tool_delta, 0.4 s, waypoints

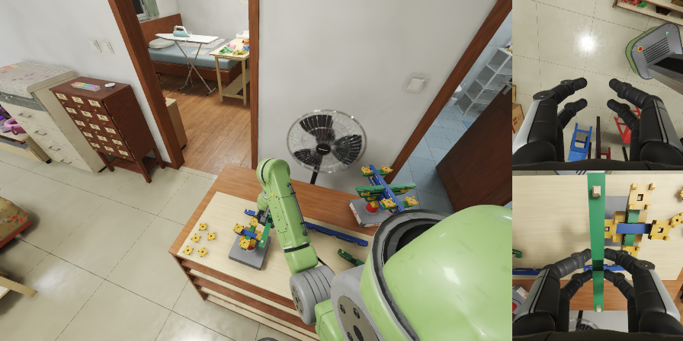R 52 664 409, 1 100 0, -95 1 32, 12, tips 18 -14 146, 18 15 146, -18 14 146, -18 -14 146. L -576 643 -25, 0 100 0, 99 0 -14, 31, tips 18 24 146, 18 -23 146, -18 -24 147, -18 24 146. Base. Head -25 45. Camera 1688, 0 70 71, 100 0 0

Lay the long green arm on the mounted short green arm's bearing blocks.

R540560502499500502488t500513494i500480492m500481491r500520491 L500500500500500500501i500500500m500500500r500500500 B500500500 E500500
